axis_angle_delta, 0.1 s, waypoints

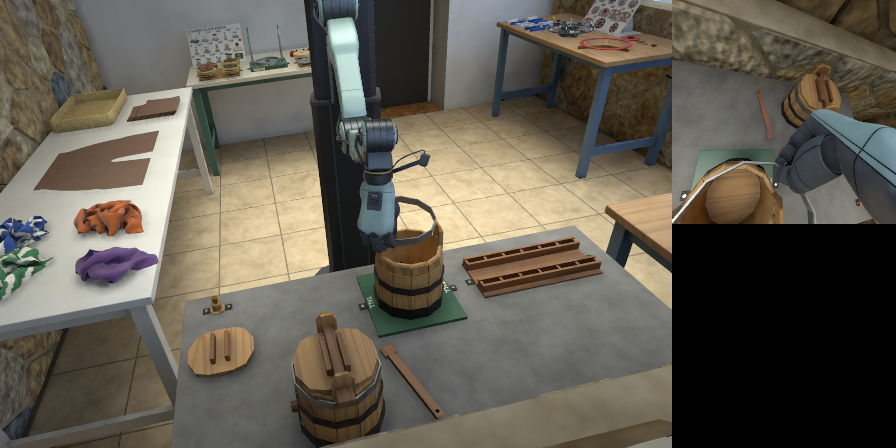R 683 112 272, -38 18 -91, 86 -30 -42, 0, tips 19 45 149, 25 64 150, 5 64 149, -16 62 145. Base. Camera 1584 55 935, -83 -7 -56, -3 100 -8

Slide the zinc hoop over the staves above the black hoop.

position: -0.3 2.6 -0.6; rotation: 0.19 0.21 0.96 1.8; thumb: 0.5 3.1 -1.4; index: 0.1 -1.8 -0.8; middle: 0.1 -0.5 -0.2; ring: 0.0 -0.1 0.0
base: -0.1 0.0 0.0
